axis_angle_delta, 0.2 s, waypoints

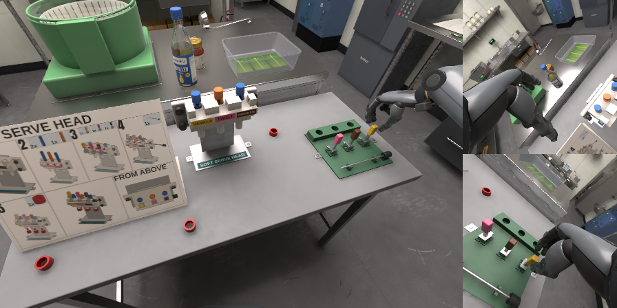R 641 -461 101, 0 1 -100, 93 37 0, 25, tips 17 26 124, 25 68 125, 6 68 125, -13 40 67. L 577 193 484, 0 0 -100, -100 0 0, 96, tips 17 13 122, 29 -106 123, 6 -107 125, -18 -107 121. Base. Head 0 50. Camera 128 0 552, 65 0 -76, 0 -100 0

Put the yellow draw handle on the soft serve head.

right position: 0.0 0.0 -1.7; gripper: 1.4; thumb: 0.0 0.6 0.0; index: 0.0 -0.5 0.0; middle: 0.0 -0.5 0.0; ring: 0.0 0.0 0.0
left position: 0.0 0.0 0.0; rotation: 0.68 0.05 0.73 0.1
base: 0.0 0.0 0.0
head: -0.2 0.0
